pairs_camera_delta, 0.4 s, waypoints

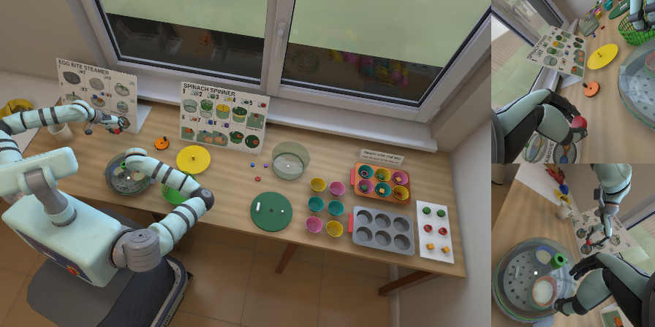R -475 10 1368, -3 51 86, -55 -72 42, 46, tips 13 10 104, 17 69 105, 4 69 105. L -595 -152 1474, -3 51 86, -89 38 -25, 18, tips 13 -23 104, 18 -54 105, 3 -53 105. Base. Camera 1354, 3 -51 -86

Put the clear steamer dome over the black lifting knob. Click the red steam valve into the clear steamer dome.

R: position x=+81 y=+26 z=-12 rotation rx=-0.2 ry=+0.1 rz=-0.1 grip=+1 thumb thumb_x=+0 thumb_y=+0 thumb_z=+0 index index_x=+0 index_y=+0 index_z=+0 middle middle_x=+0 middle_y=+1 middle_z=+0 | L: position x=+33 y=+64 z=-72 rotation rx=-1.3 ry=+14.4 rz=+24.6 grip=-15 thumb thumb_x=+2 thumb_y=-18 thumb_z=-5 index index_x=-1 index_y=+12 index_z=-4 middle middle_x=+1 middle_y=+5 middle_z=-2 | base forward=+0 left=+0 turn_left=+0.0
